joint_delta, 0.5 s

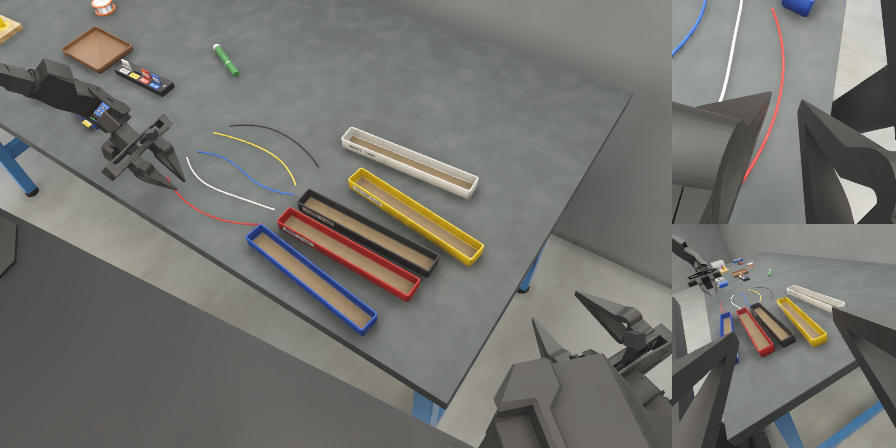R joints -50 2 141 71 95 33, 329 -493 192, 53 84 -12, 85 -53 3, 66. L joints 22 16 123 70 49 57, 359 192 67, -5 -74 -67, -100 6 2, 20. Camera -56 -451 850, 47 34 -81, 48 -87 -9

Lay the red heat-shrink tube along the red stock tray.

L562573473518417477500
